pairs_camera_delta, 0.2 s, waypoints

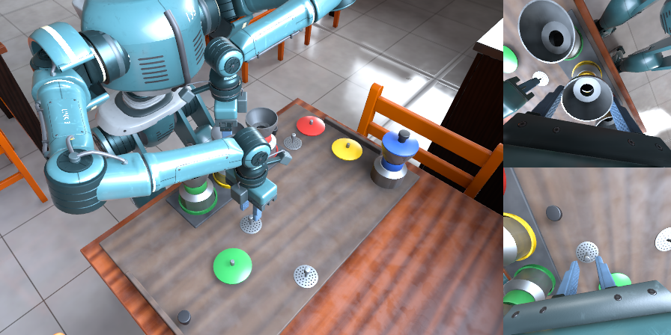R -2 98 865, 0 65 76, 71 53 -46, 31. L -55 -81 891, 0 65 76, -2 -76 65, 82. Base. Camera 793, 0 -65 -76

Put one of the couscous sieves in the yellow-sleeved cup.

R: position x=+0 y=+0 z=+0 rotation rx=+0.0 ry=+0.0 rz=-0.1 | L: position x=+0 y=+0 z=+0 grip=-10 | base forward=+0 left=+0 turn_left=+0.0
